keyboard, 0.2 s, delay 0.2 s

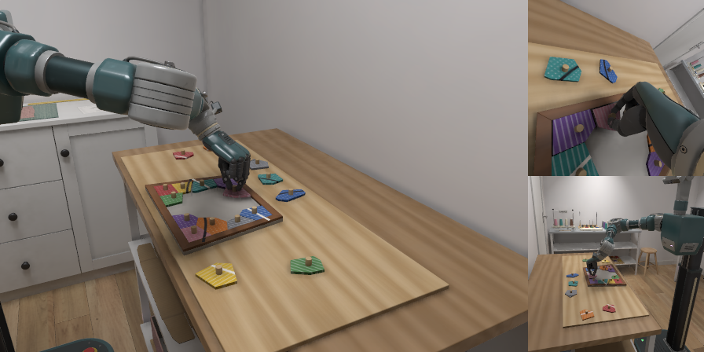R -75 416 964, -1 100 -3, 94 0 -35, 1, tips 15 34 124, 16 57 125, 7 43 70, -10 41 62, -21 40 55. Base. Camera 460, 0 38 93, 100 1 0

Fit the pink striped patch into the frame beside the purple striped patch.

> d1 f1 w2 x1
